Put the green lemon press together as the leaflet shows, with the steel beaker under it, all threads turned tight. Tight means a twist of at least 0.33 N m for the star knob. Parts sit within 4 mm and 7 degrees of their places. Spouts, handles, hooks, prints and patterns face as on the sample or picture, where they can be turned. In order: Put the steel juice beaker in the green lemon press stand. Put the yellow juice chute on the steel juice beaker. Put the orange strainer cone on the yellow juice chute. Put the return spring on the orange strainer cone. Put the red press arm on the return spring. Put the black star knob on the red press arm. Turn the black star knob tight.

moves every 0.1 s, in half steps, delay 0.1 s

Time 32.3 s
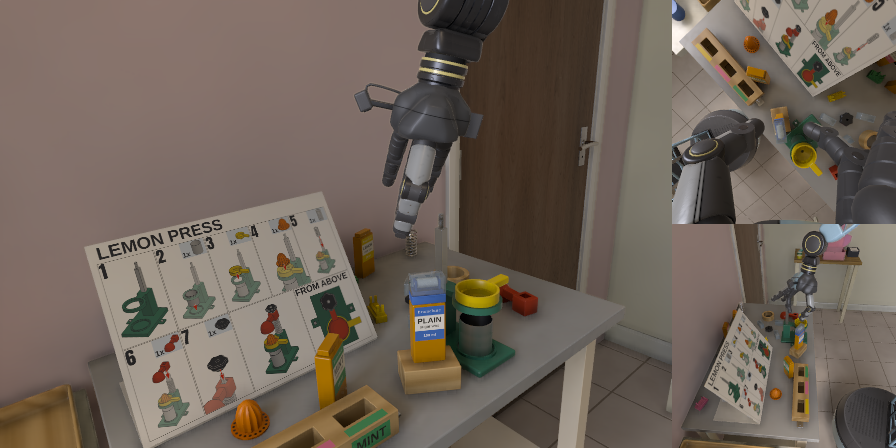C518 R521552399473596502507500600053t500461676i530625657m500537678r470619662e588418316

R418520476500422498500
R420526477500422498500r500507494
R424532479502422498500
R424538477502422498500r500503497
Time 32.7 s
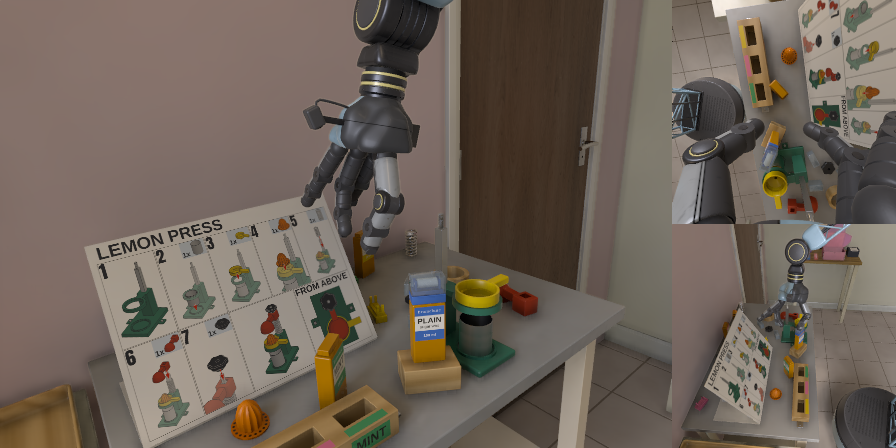C518 R505556394478597488453501588053t500461676i530625657m500537678r470619662e583425329

R426544477502420498500r500503497
R428550477502420498500
R432558480504420498500r500505496
R434562478504420498500
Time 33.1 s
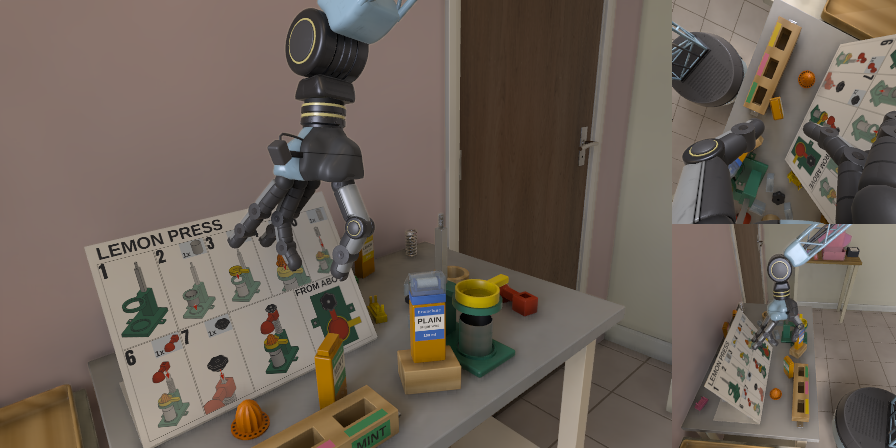C518 R490564389489597479413501549053t500461676i530625657m500537678r470621661e574435343

R436568478504420500500
R436572478504420500500r500501499
R438574479506418501500
R438572479506418503500e441568537
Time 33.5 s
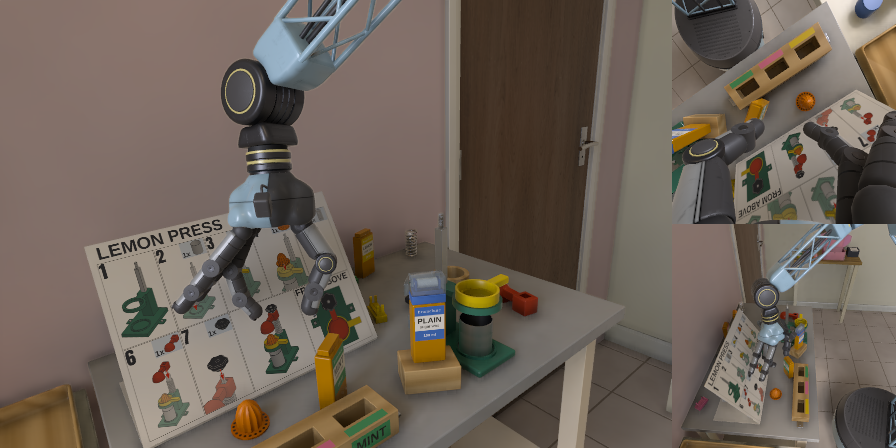C518 R477578385502598478400500494053t500461676i530625657m500537678r470625657e561448354

R442570479504422502500
R450562482504432502500
R459546485504448502500
R473528489504466502500
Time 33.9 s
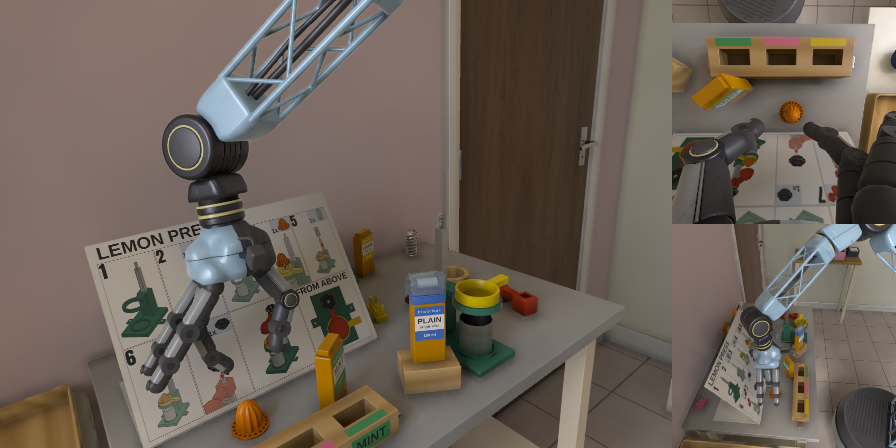C518 R465592381511598484418500442053t500461676i530625657m500537678r470625657e549462360

R491512495
hold
hold
hold
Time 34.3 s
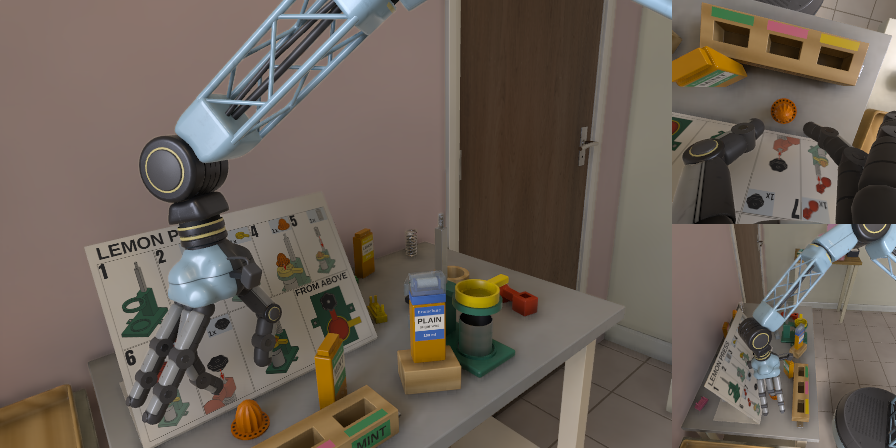C518 R462596380513598488428500430053t500461676i530625657m500537678r470625657e546465361

hold
R502522498498500500500t500503500m500497500
R502546498t500505500m500495500
R502560496t500505500m500495500
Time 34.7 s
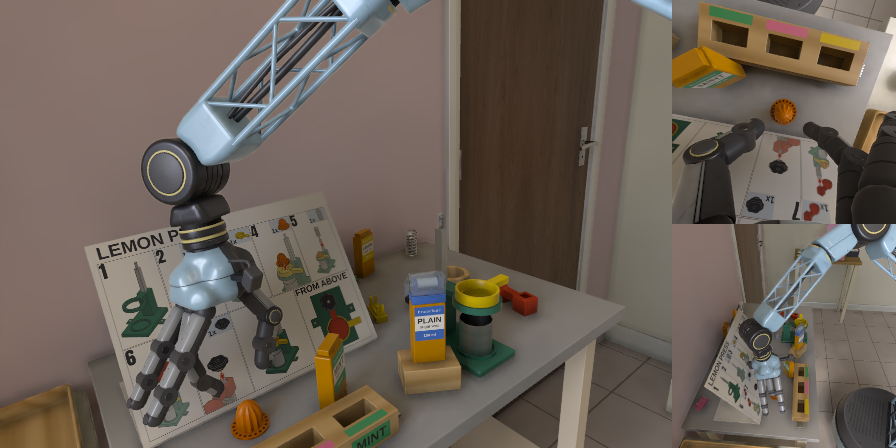C518 R462599380512598487428500430051t500462676i530625657m500536678r470625657e546465361

R502554496t500503499i500499500m500497499
R504544496t500509498i500497503m500488497r500496503
R504538498t500502500i500500499m500498500r500499500
R500522498t500507499i500497502m500491498r500497503
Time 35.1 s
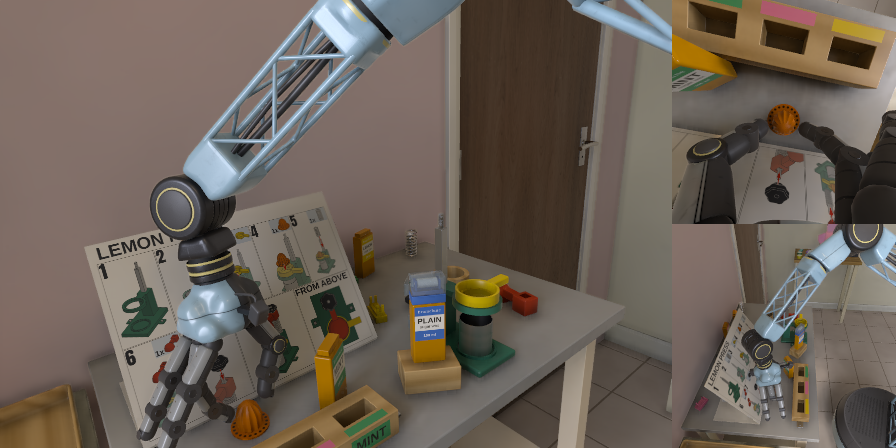C518 R463609379513598486428500431036t500468675i530624658m500528677r470623659e543471363

Rt500498501i500500499m500504502r500503498
Ri500505496m500504501
Ri500509492
R500500500t500501500i500506495m500499500
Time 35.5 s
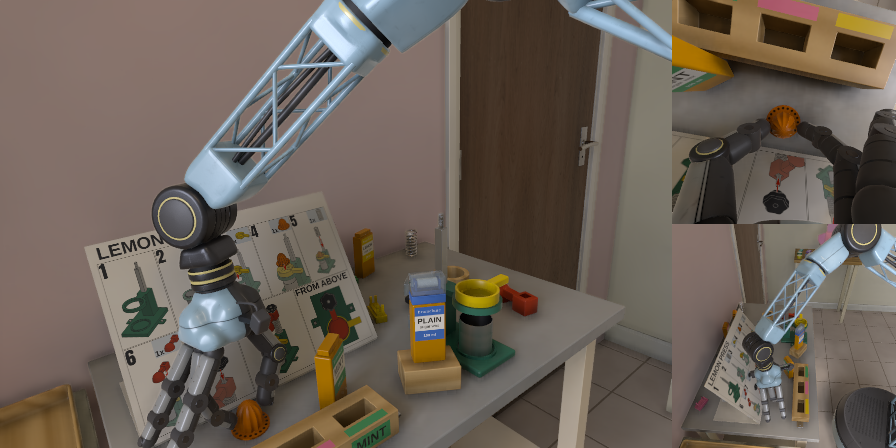C518 R463611379513598487428500430037t500469676i530620661m500529678r470625657e542472364

R500502500t500506500m500494500
Rt500509500m500490500
R500502500502498500500t500501500m500499500
Rt500503499i500498501m500495498r500499501
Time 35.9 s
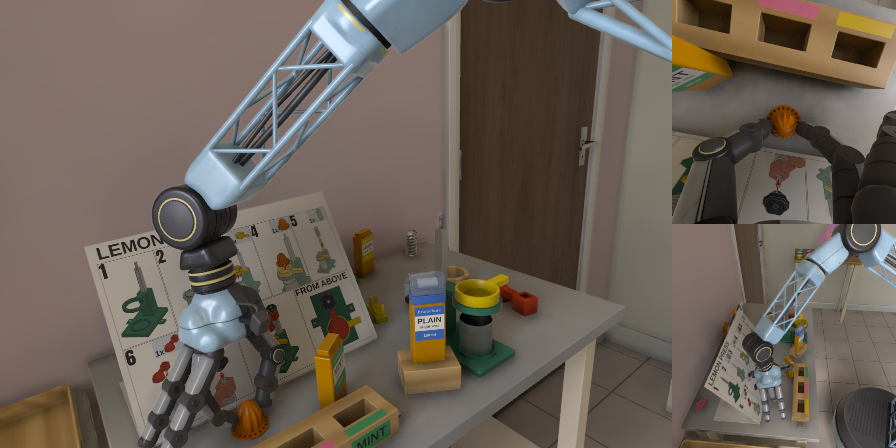C518 R463611379513598487428500430030t500472676i530625657m500526678r470624657e542473364

R500502498500500500500t500505498i500494505m500491497r500495505
R500500500t500507497i500493506m500489496r500490508
R500488500t500508498i500492506m500489497
R500474500i500492506r500492506
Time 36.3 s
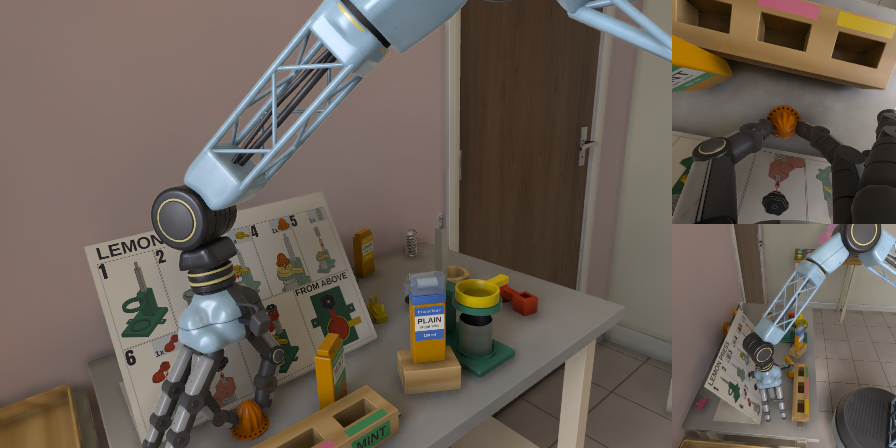C518 R463611379513598487428500430029t500472675i530619662m500525677r470618663e542472364

R500458500i500492506r500492506
R502450500i500492505m500489497r500492505
R502454500i500492505r500492505
R500464500i500492505r500493504
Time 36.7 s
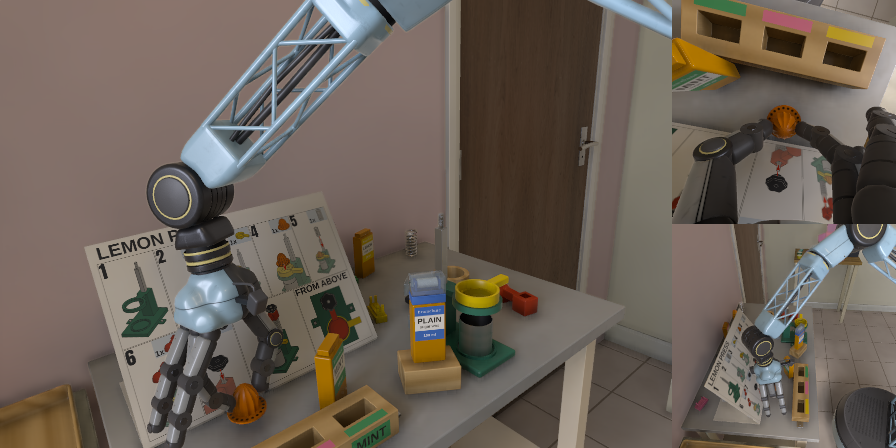C518 R463603379512598487428500430029t500473676i530609669m500525678r470608670e544468362

R500480500i500492505r500492504
Ri500492505
Ri500494503r500494503
Rr500494503
